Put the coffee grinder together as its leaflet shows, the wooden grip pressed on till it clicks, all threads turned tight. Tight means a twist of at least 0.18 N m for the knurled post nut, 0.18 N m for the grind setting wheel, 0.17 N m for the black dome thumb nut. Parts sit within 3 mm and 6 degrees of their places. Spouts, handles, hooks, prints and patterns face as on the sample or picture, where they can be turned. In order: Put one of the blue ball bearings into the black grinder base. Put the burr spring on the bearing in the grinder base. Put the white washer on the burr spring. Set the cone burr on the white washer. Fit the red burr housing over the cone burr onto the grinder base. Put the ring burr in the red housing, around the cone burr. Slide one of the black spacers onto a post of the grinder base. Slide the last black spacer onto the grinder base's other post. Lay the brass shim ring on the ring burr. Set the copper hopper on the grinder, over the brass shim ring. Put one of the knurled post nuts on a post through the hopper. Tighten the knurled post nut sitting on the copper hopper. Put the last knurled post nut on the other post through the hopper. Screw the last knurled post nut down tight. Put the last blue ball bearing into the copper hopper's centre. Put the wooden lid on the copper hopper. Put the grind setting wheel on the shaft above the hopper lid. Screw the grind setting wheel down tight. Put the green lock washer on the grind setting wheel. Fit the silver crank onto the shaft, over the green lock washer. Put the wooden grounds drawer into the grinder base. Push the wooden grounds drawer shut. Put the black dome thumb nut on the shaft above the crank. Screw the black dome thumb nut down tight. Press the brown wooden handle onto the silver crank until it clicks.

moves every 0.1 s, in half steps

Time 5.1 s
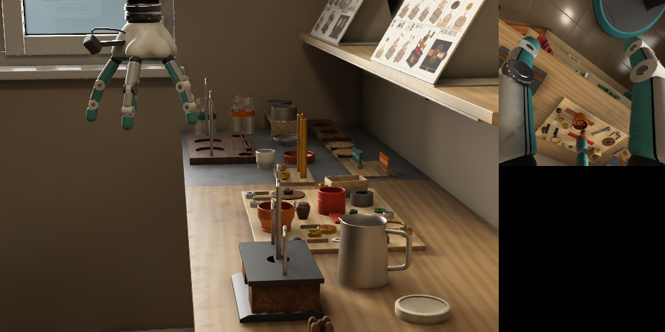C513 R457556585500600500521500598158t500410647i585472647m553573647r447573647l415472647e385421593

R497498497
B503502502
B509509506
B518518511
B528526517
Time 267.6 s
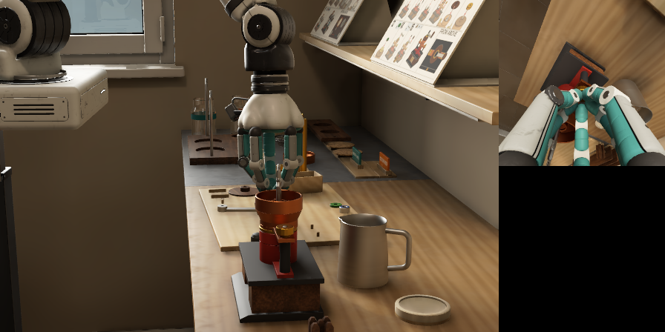C513 R509584567502599488599496484009t500488647i513496647m507510647r492510647l487496648e443452613

R499500501499398514500
R499500501499396514500
R499498501498396513500
R497498500498396513500
R497498500498396513500
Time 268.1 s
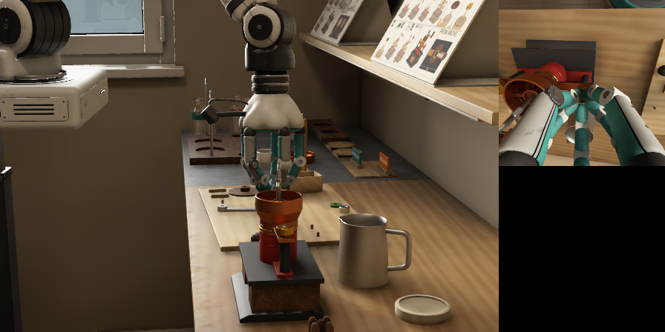C513 R508584567501599488567508573009t500488647i513496647m507510647r492510647l487496648e443452613

R499500499499396511500
R499500501499396511500
R499498501498398513500
R499498501498398513500
R497498500498396513500
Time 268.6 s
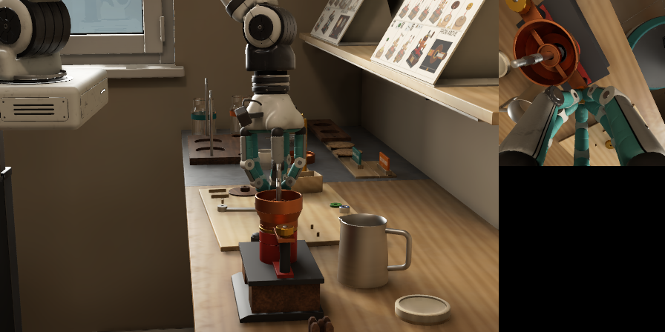C513 R509584567501599488475511596009t500488647i513496647m507510647r492510647l487496648e443452613

R497500500498398513500
R497498500498416510500
R499500501500438508500
R499506501500464506500
R497514500500488500500
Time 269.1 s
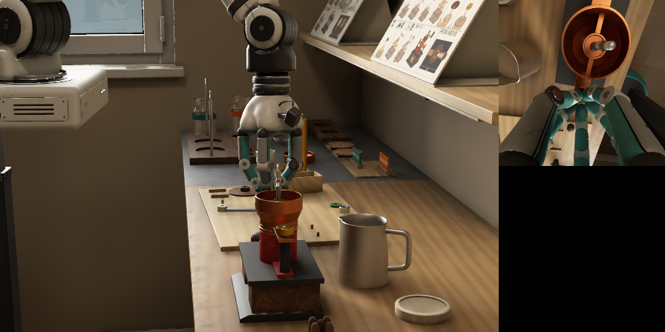C513 R509585567500599488419507558009t500488647i513496647m507510647r492510647l487496648e444453613

R499510499500518497500
R499508499500546494500l502501499
R499506499502572490500m499500499
R499506499502594487500m498500499l503500498
R497506500502604487500
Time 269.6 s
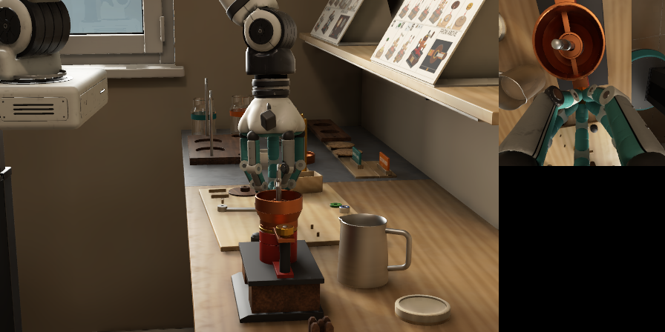C513 R509585567501599488457511589009t500488647i512496647m508510647r492511647l487497648e444453612

R497506500502606487500r501499500
R497506500502606487500m498499499l504500498
R497506500502606487500i499501500l505500498
R497506500501608486500r502498499
R497506500501608486500l501500500
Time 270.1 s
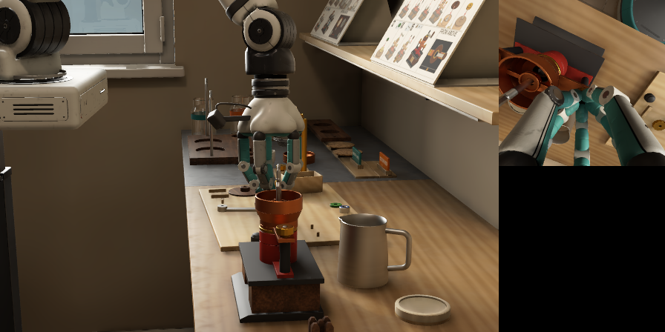C513 R509585567501599488552509585010t500488647i511496646m507511647r492511648l489496646e444453612

R497506500502606487500i500501501m498498499
R499506499502606487500r503496498
R499506499502606487500r503496497
R499508499501606486500i501501502m499497499r503495497
R497508500501606486500r503496497
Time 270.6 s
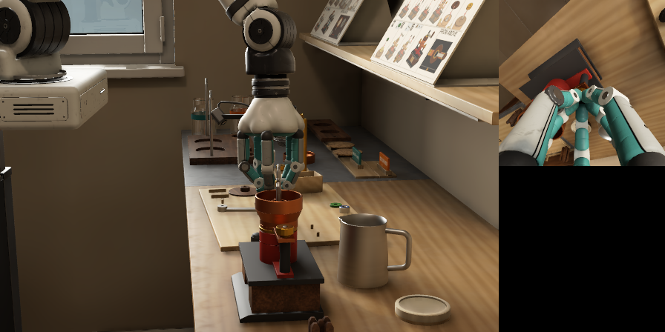C513 R509585568501599488600499503009t500488647i510496646m507511647r493510647l488496647e444453612

R497508500502606487500i502501502r501499499
R497508497502606487500m500498499
R497508497501606486500i504500502r500501500
R497508497501606486500
R497508500502606487500i505501502m499499499
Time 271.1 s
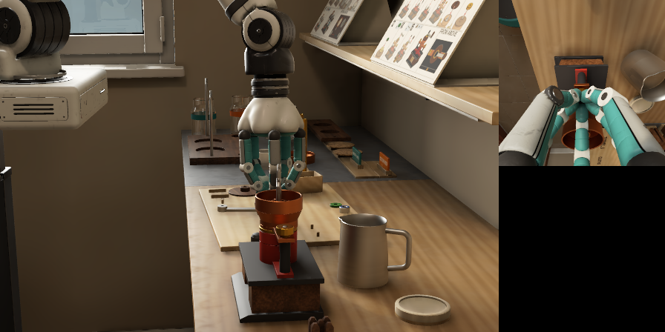C513 R509585568502599488557489418009t500488647i509496646m508510647r493510646l488497647e444453612

R497508500502608487500
R499508499502608487500i505500502r500499500l500499500
R499508499502606487500
R499508499501606486500
R499506499501606486500i505500503
